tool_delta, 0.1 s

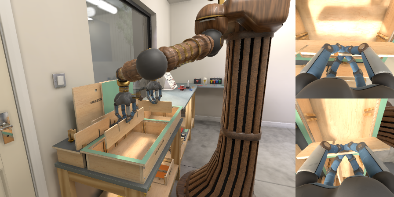R 49 327 1318, 5 100 -3, 32 -5 -94, 8, tips 0 -14 175, 12 -4 175, -1 13 175, -12 3 175. L -144 342 953, 1 100 3, 40 3 -92, 8, tips 0 14 176, 11 3 175, -3 -13 176, -14 -3 175. Base. Camera 452, -1 22 98, 100 3 0

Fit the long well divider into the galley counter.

R500500500500500500492t492525482i463524467m515458459r536477468 L500502518502500499492t497472478i469478473m512539466r537521467 B500500500
